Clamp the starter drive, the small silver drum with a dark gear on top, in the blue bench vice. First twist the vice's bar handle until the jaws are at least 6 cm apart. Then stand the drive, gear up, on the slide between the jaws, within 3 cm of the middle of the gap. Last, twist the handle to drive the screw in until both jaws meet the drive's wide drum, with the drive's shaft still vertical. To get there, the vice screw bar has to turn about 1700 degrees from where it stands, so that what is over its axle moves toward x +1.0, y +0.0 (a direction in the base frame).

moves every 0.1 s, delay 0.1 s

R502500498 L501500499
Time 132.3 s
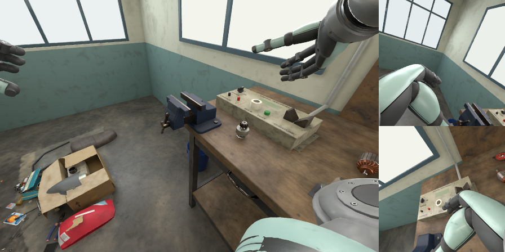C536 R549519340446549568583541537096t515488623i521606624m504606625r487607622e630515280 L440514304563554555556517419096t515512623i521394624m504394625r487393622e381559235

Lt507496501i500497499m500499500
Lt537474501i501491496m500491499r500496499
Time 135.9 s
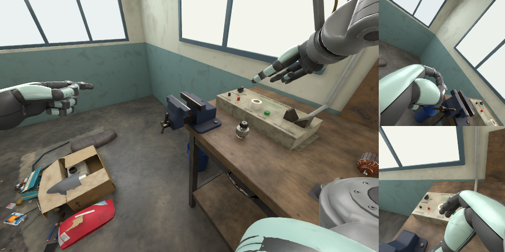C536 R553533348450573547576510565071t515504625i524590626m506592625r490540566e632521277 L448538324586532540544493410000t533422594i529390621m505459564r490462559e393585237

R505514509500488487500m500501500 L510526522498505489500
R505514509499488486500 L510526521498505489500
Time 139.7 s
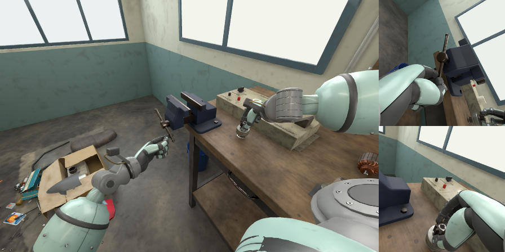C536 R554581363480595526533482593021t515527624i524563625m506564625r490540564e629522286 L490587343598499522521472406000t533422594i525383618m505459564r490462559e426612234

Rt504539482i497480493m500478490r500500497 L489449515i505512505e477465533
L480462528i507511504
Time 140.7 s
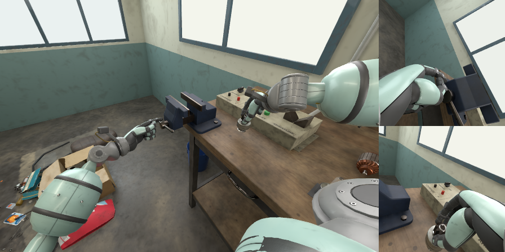C536 R553571363480595525532482593022t515526624i524562625m506564626r490542556e630522286 L476589363598498522520475405000t533422595i538398623m505459564r490462559e423601249

R479464505500494500500t502519494i498492497m500489495 L527523458i492492498
R474468506500493500500t503526491i498489496m500486494 L529501456i491496500
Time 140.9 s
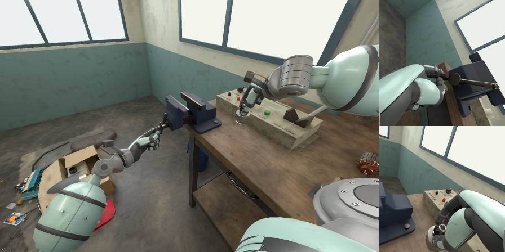C536 R549562364479595525529482594021t515526624i524561625m506564625r490543556e629523288 L481595356598498522521475405000t533422595i540385618m505459564r490462559e424606242

R472469506501493500500t503529489i497488495m500485493 L527482459i490502502
R471469506501492500500t503532488i497487495m499484492 L521463469i491506504
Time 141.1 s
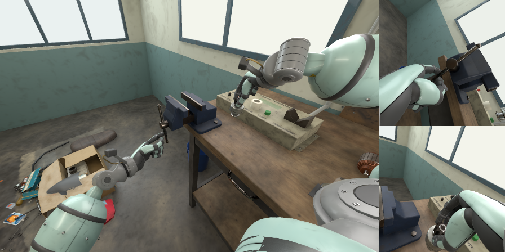C537 R543556366478595523524482596021t516526624i524561625m506563625r490543556e627527295 L486594347597498522521474406000t533422595i534375613m505459564r490462559e423610236

R471470506501492500500m499483492 L513452481i493511506
R469473506500490500500 L502447498i498514508e485477524
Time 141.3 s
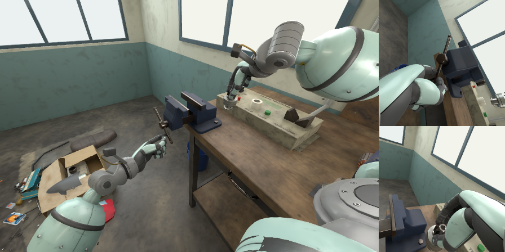C537 R536550367477595522518482597020t516527624i523561625m505563625r490543556e622534305 L489587343597499522521472406000t533422595i524372612m505459564r490462559e423611233

R466477506500488501500t502530489m501484493 L491449513i503516509e476464532
R464484507501486501500t502528490i499488496m501485494 L481461527i508517509
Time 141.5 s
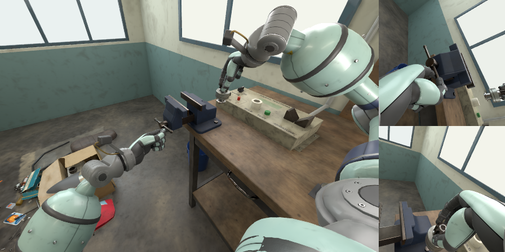C536 R529545369475595519510483598020t516527624i523561625m505563625r490543556e614542316 L488578344597499522521470407000t533422595i514379615m505459564r490462559e421608237

R463492508501484500500t501527491i499489496m501486494 L476475537i512514506
R463498510501482500500t501525491 L475498540i513507503
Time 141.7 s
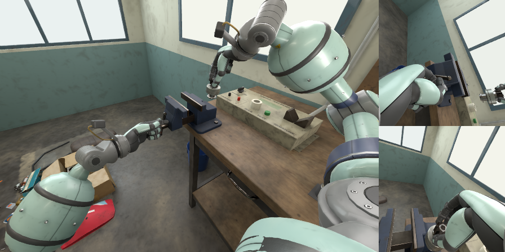C536 R521542371473595517500482598020t516527624i524561625m506563625r490543556e606546324 L483571350598498522520470407000t533422595i516396623m505459564r490462559e417602243

R462501511501481500500t501524492i498490497m500487494 L477519537i510502501
R463502511500482500500t501523493i498491497 L484537526i507499500
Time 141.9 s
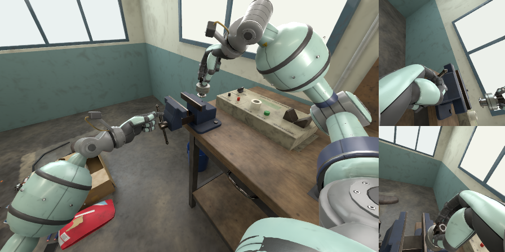C536 R513542374471595513486482597021t516526624i524561625m507564625r490543556e599549329 L478572359598498522520472406000t533422595i523406625m505459564r490462559e416597249

R464502510500483501500t501522493i498492497 L492547514i507493498
R469501509500485501500t501521494m499488495 L501549500i505488497
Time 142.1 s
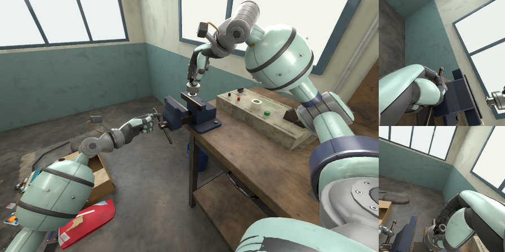C536 R504543376470595509473482595021t516526624i524561625m507564625r490543556e593551332 L474579363598498522520474406000t533422595i529411626m505459564r490462559e418597250

R475500507501487501500t501520494i498493498 L507543491i503486497
R486499504t501522494i498492498 L507527491i500486497
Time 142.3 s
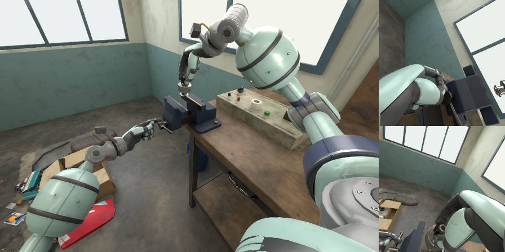C536 R498543378468595506463482591021t516526624i524561625m506563625r490543556e588552335 L475588363598498522520475405000t533422595i536404624m505459564r490462559e421600248

R496499501500498500500t501523492i498491497m499487494 Li498490497
R501498498500500500500t501525492 L501502497i498490497
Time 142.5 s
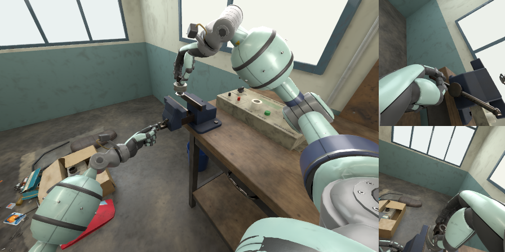C536 R495544378468595505460482590021t516526624i523561625m506563625r490543556e585553335 L476593361598498521520474406000t533422595i535395622m505459564r490462559e423603245

Li495495499
R502498498t502526491i499490496m500486493 L502500496i495499500
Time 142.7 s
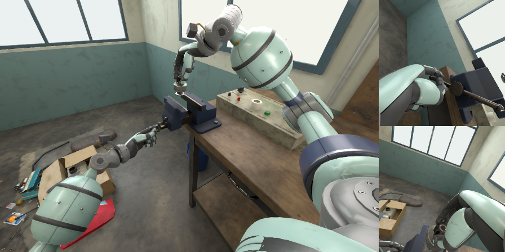C536 R495544378468595505459482590021t515526624i523561625m505563625r490543556e585553336 L476593361598498521520473406000t533422595i534389620m505459564r490462559e423603245

L507507487i496502501
Rm500486494 L514513476i498502501
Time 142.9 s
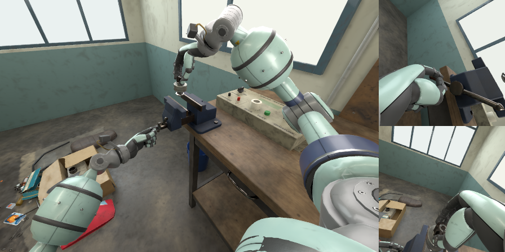C536 R495544378468595505459482590020t515526624i524561625m505563625r490543556e585553336 L476593361598498521520473406000t533422595i531387620m505459564r490462559e423603245

Rt501527491 L523510463
L528498456i495507504
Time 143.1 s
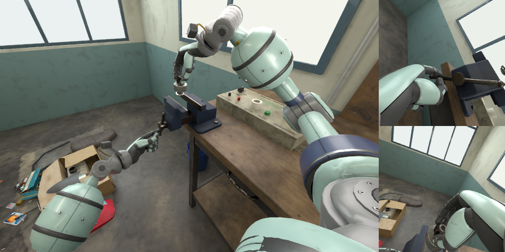C537 R495544378468595505459482590020t516527624i524560625m505563625r490543556e585553335 L479596355598498521520474406000t533422595i533382618m505459564r490462559e423606241

L527479458i495510505
L522462465
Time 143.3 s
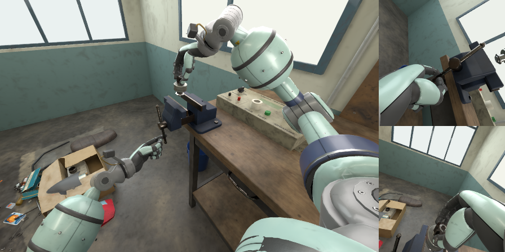C537 R495544378468595504459482590020t515527624i524560625m505563625r490543556e585553335 L484596347598499522521473406000t533422595i529380617m505459564r490462559e422610235

Rt501525491i498491497 L513450480
L502445496i502512505
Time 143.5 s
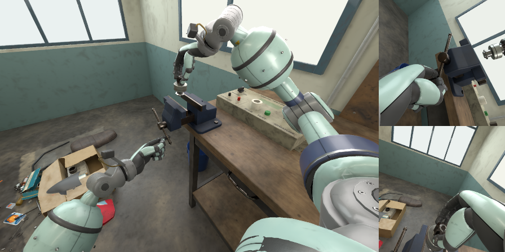C537 R495544378468595505459482590020t515527624i524560625m505563625r490543556e585553335 L488588341598499522521472406000t533422595i524381618m505459564r490462559e421611232

Rt501524492 L491449512502501500500i504513505e481469531
L483459525i507512504e475460534
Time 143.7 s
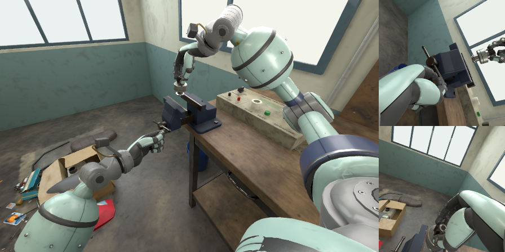C536 R495544378468595505460482590020t515527624i524561625m505563625r490543556e585553335 L487578342598499522520471407000t533422595i520387620m505459564r490462559e421609236

L475478536i508509502
L473498540i508505501
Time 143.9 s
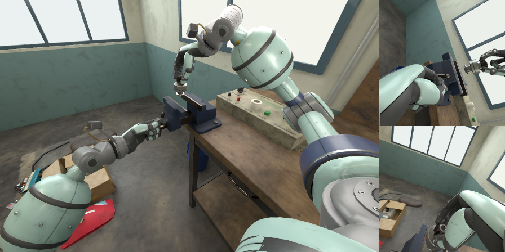C536 R495543378468595505460482590020t515527624i524561625m505563625r490543556e585553336 L483570349598498521520471406000t533422595i523400624m505459564r490462559e415602242

L476519537i505500500
L481535529i505495499
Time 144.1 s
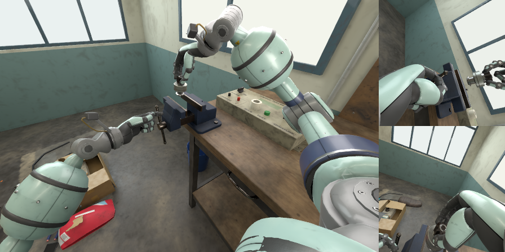C536 R495543378468595505460482590020t515527624i524561625m505563625r490543556e585553336 L477571357598498521520472406000t533422595i526408626m505459564r490462559e414596247

L491548515i503490498
L501556500i502486497
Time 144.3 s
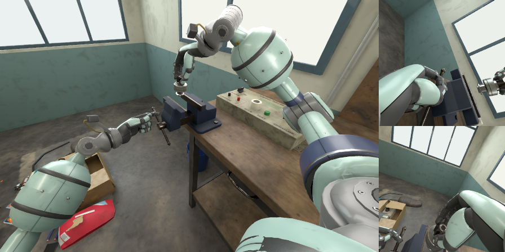C536 R495543378468595505460482590020t515527624i524561625m505563625r490543556e585553336 L473578362598498521520474405000t533422595i531410626m505459564r490462559e416596249

L513554483i500487497
L521544469i497488497
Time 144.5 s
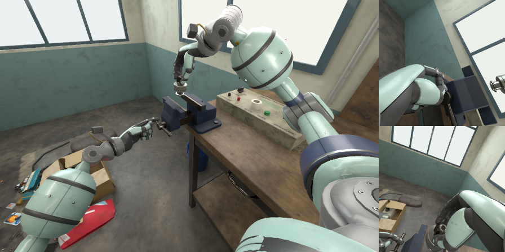C536 R495544378468595505460482590020t515527624i524561625m505563625r490543556e585553336 L473588362598497521520475405000t533422595i537400623m505459564r490462559e419600247

Rt501523492i498491497m501487494 L527526459i493491498
L531507454i491496499
